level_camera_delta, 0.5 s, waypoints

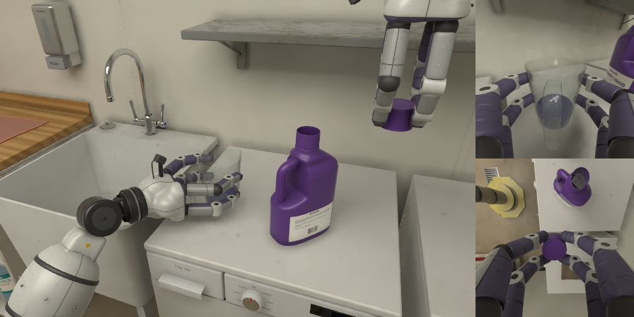R 275 219 554, 0 100 0, 36 0 93, 27, tips 30 -27 234, 29 26 234, -29 19 233, -29 -20 233. L -64 516 819, 78 10 62, 62 0 -79, 106, tips 30 66 234, 29 -66 234, -29 -63 234, -29 63 234. Camera 597, -1 49 87, 100 2 0

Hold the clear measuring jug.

R500500500500500500485t497524490i509463482m507481492r509521491 L500500500500500500485t500487498i500521498m500520497r500479498
